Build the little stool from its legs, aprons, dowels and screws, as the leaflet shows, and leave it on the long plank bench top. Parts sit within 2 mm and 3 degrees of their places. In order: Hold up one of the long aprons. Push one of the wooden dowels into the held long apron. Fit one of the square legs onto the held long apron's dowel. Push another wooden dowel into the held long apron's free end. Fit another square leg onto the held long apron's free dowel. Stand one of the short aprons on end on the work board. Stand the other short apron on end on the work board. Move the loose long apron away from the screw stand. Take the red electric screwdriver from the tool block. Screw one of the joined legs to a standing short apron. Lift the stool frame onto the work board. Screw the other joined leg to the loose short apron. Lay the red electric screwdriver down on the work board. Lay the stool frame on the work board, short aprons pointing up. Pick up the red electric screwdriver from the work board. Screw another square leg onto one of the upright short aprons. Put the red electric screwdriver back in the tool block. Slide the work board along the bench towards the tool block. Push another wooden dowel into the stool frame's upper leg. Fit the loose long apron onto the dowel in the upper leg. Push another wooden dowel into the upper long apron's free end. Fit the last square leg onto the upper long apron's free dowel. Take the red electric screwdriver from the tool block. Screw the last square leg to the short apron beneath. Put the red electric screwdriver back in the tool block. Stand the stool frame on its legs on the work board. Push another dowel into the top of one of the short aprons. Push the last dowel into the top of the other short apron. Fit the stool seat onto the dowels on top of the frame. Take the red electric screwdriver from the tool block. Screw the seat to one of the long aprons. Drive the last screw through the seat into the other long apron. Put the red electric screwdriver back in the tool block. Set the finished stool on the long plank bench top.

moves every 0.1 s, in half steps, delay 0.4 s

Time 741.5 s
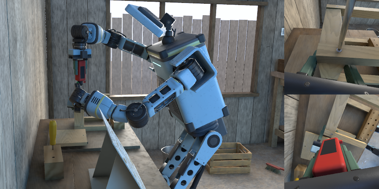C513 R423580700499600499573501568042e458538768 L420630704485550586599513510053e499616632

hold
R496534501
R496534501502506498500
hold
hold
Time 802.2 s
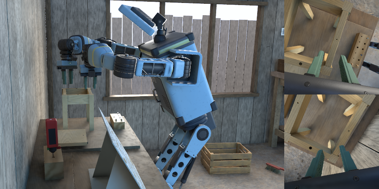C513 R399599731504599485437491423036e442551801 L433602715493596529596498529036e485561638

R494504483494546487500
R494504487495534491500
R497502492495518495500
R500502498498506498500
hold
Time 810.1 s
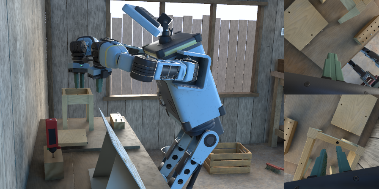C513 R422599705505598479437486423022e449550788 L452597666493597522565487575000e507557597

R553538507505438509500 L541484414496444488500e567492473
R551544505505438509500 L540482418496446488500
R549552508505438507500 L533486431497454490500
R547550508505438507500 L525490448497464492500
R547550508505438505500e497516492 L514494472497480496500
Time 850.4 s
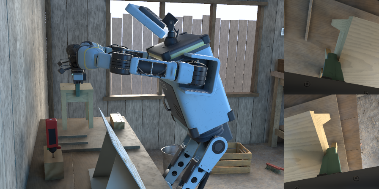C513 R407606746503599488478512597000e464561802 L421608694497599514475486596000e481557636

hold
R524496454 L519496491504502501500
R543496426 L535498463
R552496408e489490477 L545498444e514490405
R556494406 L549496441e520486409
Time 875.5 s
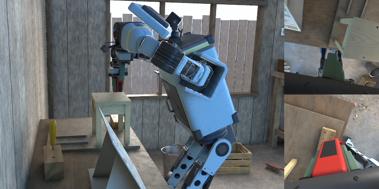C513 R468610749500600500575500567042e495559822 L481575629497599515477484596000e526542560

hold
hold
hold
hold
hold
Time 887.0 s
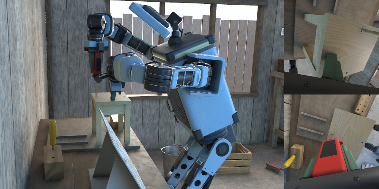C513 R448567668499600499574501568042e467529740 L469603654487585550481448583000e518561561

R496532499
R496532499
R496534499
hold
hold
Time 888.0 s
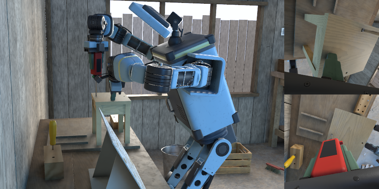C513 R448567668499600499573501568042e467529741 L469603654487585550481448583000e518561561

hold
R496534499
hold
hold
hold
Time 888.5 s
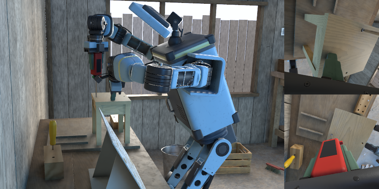C513 R448568668499600499573501568042e467529741 L469603654487585550481448583000e518561561

hold
R496532499
R496534499
hold
hold
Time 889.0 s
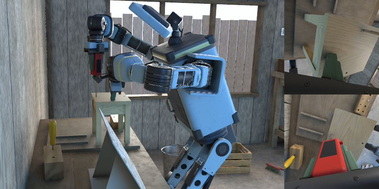C513 R448568667499600499573501568042e466529741 L469603654487585550481448583000e518561561

R496534499
hold
hold
R496534499
hold
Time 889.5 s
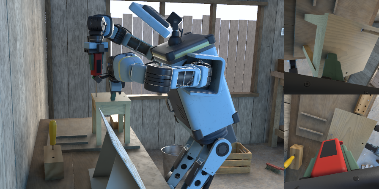C513 R448568667499600499573501568042e466530741 L469603654487585550481448583000e518561561

R496534499
hold
hold
hold
R496536499
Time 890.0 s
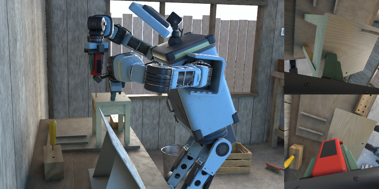C513 R448569668499600499573501568042e466530741 L469603654487585550481448583000e518561561

hold
R496534499
hold
hold
hold
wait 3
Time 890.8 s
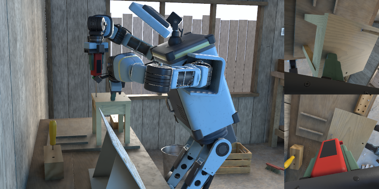C513 R448569668499600499574501568042e466530741 L469603654487585550481448583000e518561561

hold
R496506499
R498476502
R507452525
R521444554
R534464586 L500518500
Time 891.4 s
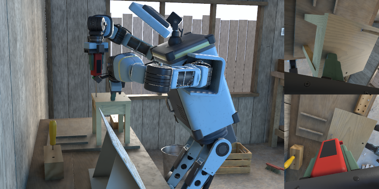C513 R448569668499600499574501568042e466530741 L469603654487585550481448583000e518561561

R543488609
R546514617e509506626
R545538613502502498500e512518619
R539566600502502498500e512532609
R536586586
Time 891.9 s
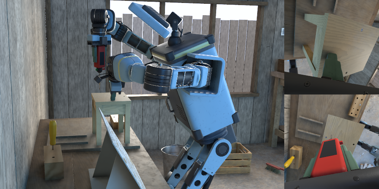C513 R452559678500600500574500567042e468526751 L469603654488585551481448583000e518561561

R532602576
R530606571
R527606569
R527602565500502498500e523556568
R526588557e526548559
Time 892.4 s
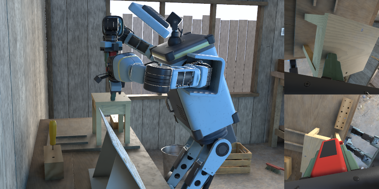C513 R464572706500600500575500566042e470532782 L469603654488585550481448583000e518561561

R520570546e522538547
R511542525e513522524
hold
R498500500 L500518500498500498500
hold
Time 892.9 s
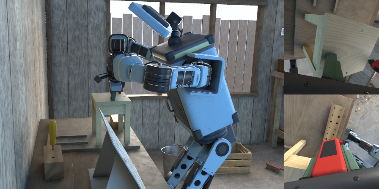C513 R472601725501600500576500565042e477550804 L469603654488586550481448583000e518561561

hold
R500510498
R500518498502500502500
R500520500
R498516500
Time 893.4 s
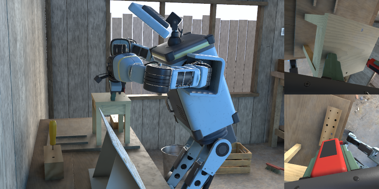C513 R473605728501600500576500565042e477550805 L469603654488586550481448583000e518561561

R498510500
hold
hold
hold
R500502498
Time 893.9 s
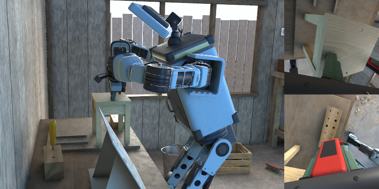C513 R473609727500600501576499565042e477552804 L469603654488586550481448583000e518561561

R500506498
R500508498
R498510500
R498510500
hold
hold
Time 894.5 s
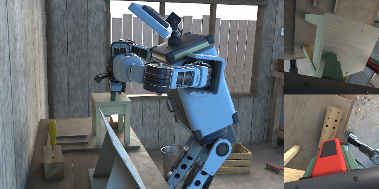C513 R473610727500600501576500565042e476553804 L469603654488586550481448583000e518561561

hold
hold
hold
hold
hold
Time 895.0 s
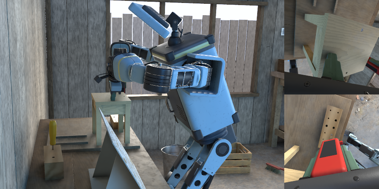C513 R473610727500600501576499565042e476553804 L469603654487586550481448583000e518561561

hold
hold
hold
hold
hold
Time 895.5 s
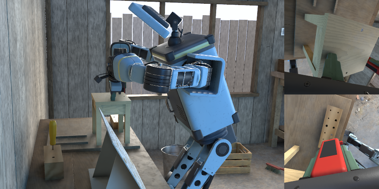C513 R473610727500600501576499565042e476553804 L469603654487586550481448583000e518561561

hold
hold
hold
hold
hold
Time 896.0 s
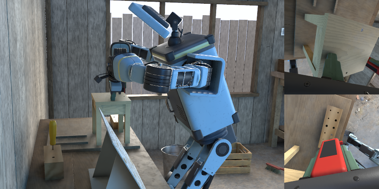C513 R473610727500600501576499565042e476553804 L469603654487586550481448583000e518561561

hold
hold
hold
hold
R498506500
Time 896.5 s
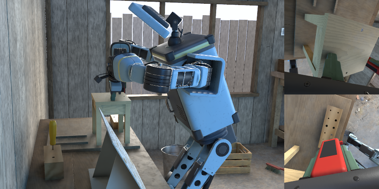C513 R473610727500600501576499565042e476553804 L469603654487586550481448583000e518561561

hold
hold
hold
hold
hold
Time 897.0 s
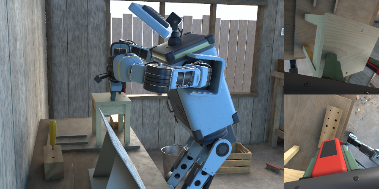C513 R473610727500600501576499565042e476553804 L469603654487586550481448583000e518561561

hold
hold
hold
hold
hold
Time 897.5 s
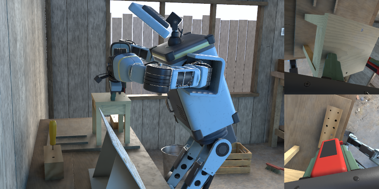C513 R473610727500600501576499565042e476553804 L469603654487586550481448583000e518561561

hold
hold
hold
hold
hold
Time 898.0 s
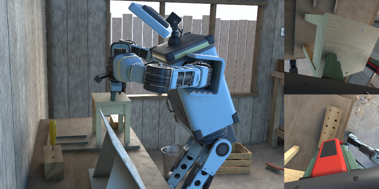C513 R473610727500600501576499565042e476553804 L469603654488586550481448583000e518561561

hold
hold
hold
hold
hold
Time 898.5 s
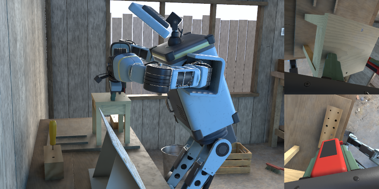C513 R473610727500600501576499565042e476553804 L469603654487586550481448583000e518561561

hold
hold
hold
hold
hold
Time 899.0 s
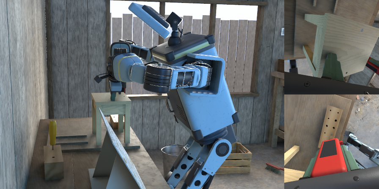C513 R473610727500600501576499565042e476553804 L469603654487586550481448583000e518561561

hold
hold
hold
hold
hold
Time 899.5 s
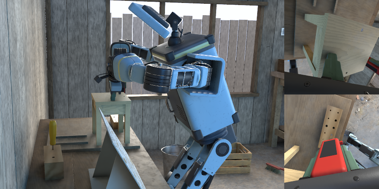C513 R473610727500600501576499565042e476553804 L469603654487586550481448583000e518561561

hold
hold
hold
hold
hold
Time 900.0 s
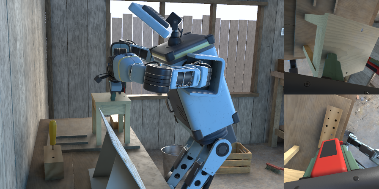C513 R473610727500600501576499565042e476553804 L469603654487586550481448583000e518561561

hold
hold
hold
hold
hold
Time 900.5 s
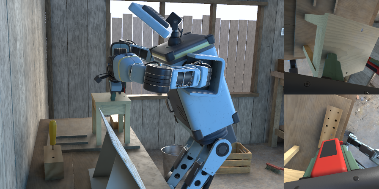C513 R473610727500600501576499565042e476553804 L469603654487586550481448583000e518561561

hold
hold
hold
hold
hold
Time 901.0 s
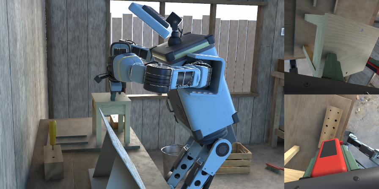C513 R473610727500600501576499565042e476553804 L469603654487586550481448583000e518561561

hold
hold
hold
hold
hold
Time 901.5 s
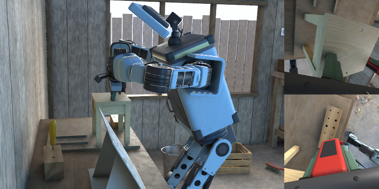C513 R473610727500600501576499565042e476553804 L469603654487586550481448583000e518561561

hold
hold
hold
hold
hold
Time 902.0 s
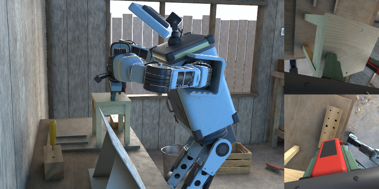C513 R473610727500600501576499565042e476553804 L469603654487586550481448583000e518561561

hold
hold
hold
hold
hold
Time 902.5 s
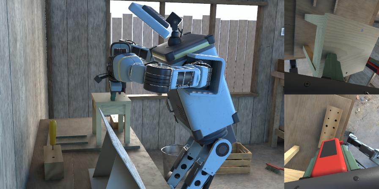C513 R473610727500600501576499565042e476553804 L469603654487586550481448583000e518561561

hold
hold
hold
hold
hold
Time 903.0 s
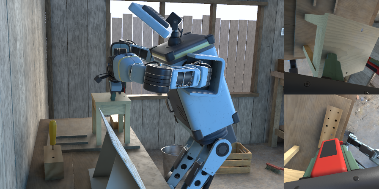C513 R473610727500600501576499565042e476553804 L469603654487586550481448583000e518561561

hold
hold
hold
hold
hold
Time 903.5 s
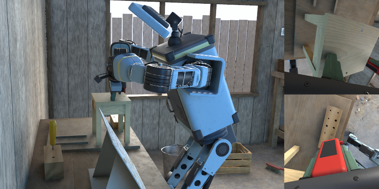C513 R473610727500600501576499565042e476553804 L469603654487586550481448583000e518561561

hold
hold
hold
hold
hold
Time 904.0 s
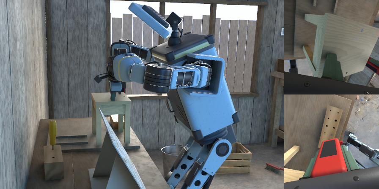C513 R473610727500600501576499565042e476553804 L469603654487586550481448583000e518561561

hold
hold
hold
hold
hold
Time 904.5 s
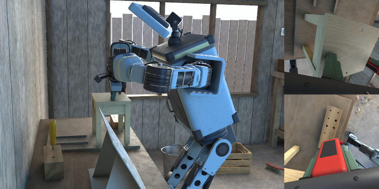C513 R473610727500600501576499565042e476553804 L469603654487586550481448583000e518561561

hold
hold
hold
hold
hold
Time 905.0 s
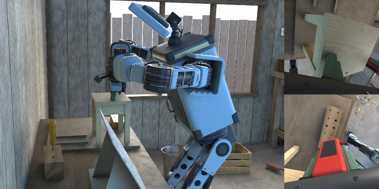C513 R473610727500600501576499565042e476553804 L469603654487586550481448583000e518561561

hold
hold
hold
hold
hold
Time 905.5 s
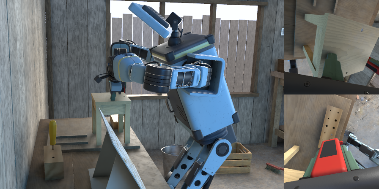C513 R473610727500600501576499565042e476553804 L469603654487586550481448583000e518561561

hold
R498500500
R498492500
R498482500
R498474498
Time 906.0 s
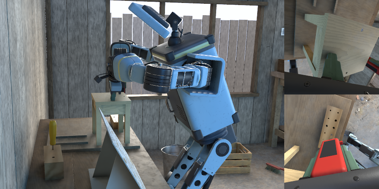C513 R473610727500600501576499565042e476553804 L469603654487586550481448583000e518561561

R498466498
R498456498e504478499
R496448497e506470497 Le498502500
R495440493e503468492
R491422479e495460474
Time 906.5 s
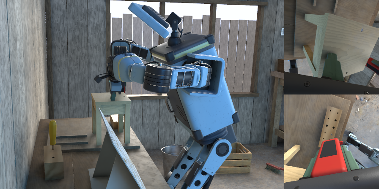C513 R473607727500600501576499565042e477552804 L469603654488586550481448583000e518561561

R485402466e491446461
R485394460e490444453
R484388458500498500500e491444449
R484386456e495442444
R484390452e496442440
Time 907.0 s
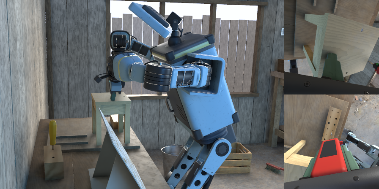C513 R472589724500600500576500565042e477544802 L469603654488586550481448584000e518560562

R488404439e495446430
R491424420e493448414 L500516500
R497458404e489460405 L500506500
R502486395e489472401 L500494500500500498500
R506504392e491482400 L500484500
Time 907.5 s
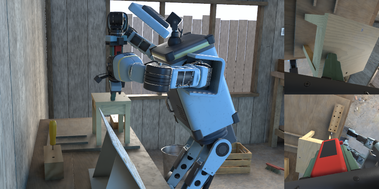C513 R468557710500600500575499566042e475526783 L469603654488586550481448584000e518560562

R508506394e495488404 L502476500502500500500
R508508408e499494415 L502484500
R507508429e501498433
R503504461e501500464
Re501498490 L500500502
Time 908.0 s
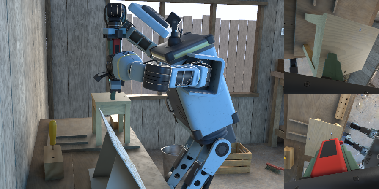C513 R469552686501600501575499566042e473519762 L469601654488586550481448583000e518560562

R498500502
hold
hold
hold
R500500498
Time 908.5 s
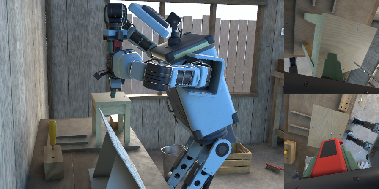C513 R470553673500600501575500566042e473518748 L469599654488585551481448583000e518559562

L500500498
hold
L500502500
hold
hold
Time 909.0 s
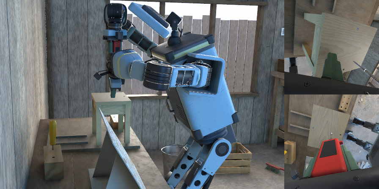C513 R470553673500600500575500566042e473518748 L469599654488585551481448583000e518559562

B496500500
B485500500
B473500500
B469500500
L508496501500500502500 B477500500
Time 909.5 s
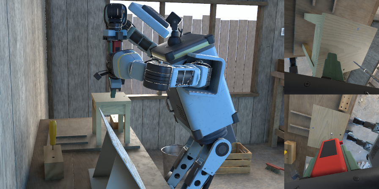C513 R470554673500600500575500566042e473518748 L469600654488585551481448583000e518559562

hold
R485504496
L488506498
hold
hold
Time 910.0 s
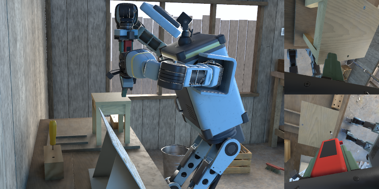C513 R484553676499600500575500566042e484518750 L483599657487585551481448583000e530559564

hold
hold
hold
hold
hold
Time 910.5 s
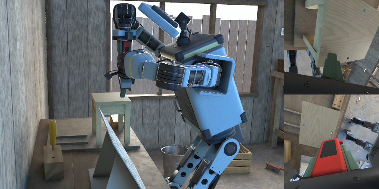C513 R482553676500600500575500566042e484518750 L481599656488585551481448583000e529559564

L502512500
L500526500
L500528500498500500500
L500520500496500501500
L500518498
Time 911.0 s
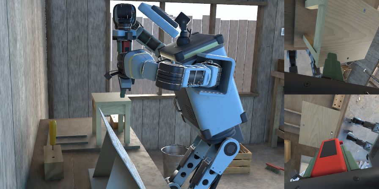C513 R481553675500600500575500566042e484518750 L480600656488585551481448583000e529559564

hold
hold
hold
hold
R500512498
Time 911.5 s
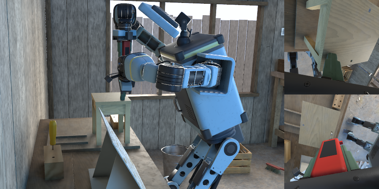C513 R482553676500600500575500566042e484518750 L481603656487586550481448584000e529560564

R501524496
R502522498
R500512500
R500512500
R498516500
